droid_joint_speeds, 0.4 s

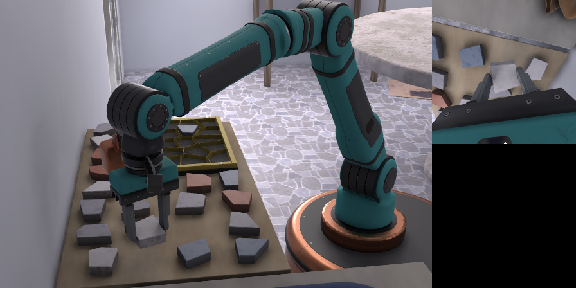R joints -47 29 71 0 81 106, 657 642 870, 0 0 -100, 85 52 0, 54. Camera 548 1505 1423, -2 -91 -41, -100 2 -1

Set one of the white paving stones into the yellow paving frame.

[0.23, -0.29, 0.43, -0.01, -0.15, -1.42, 0.55]
